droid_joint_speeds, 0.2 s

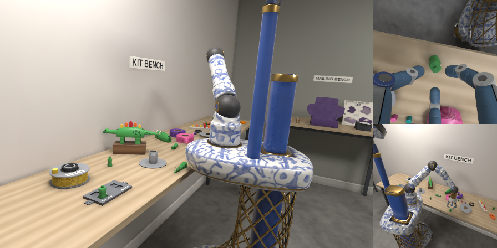R joints 63 40 -27 103 24 43 -159, 115 -463 82, 0 1 -100, 55 83 0, 38, tips 0 -27 147, 24 14 146, -23 13 146. Torso joints 589. Base. Camera 30 1058 434, 19 -96 -20, -98 -21 6

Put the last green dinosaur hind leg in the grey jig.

[0.13, 0.06, 0.15, 0.01, -0.05, -0.12, 0.03, 0.73, 0.000, 0.000, 0.000, 0.000, 0.000, 0.000, 0.000, 0.000, 0.000, -0.002, 0.000, 0.000, 0.00]
